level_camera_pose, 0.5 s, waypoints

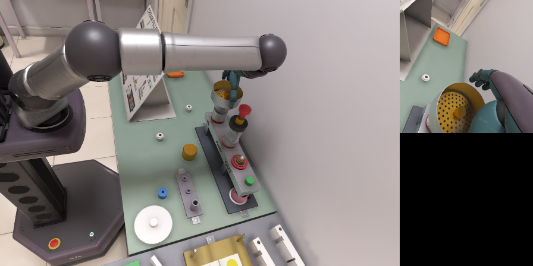R 178 438 567, 0 100 0, -6 0 100, 96, tips 16 -22 118, 21 115 119, 4 115 120, -13 116 117, -28 110 98. Base. Camera 1476, 15 75 64, 98 -19 0
R544610392500600500494500600096t500500500i500500500m500500500r500500500l500500500 B500500500

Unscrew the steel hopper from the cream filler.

R544610392500600500581500559096t499500500i499501499m500501500l499503498
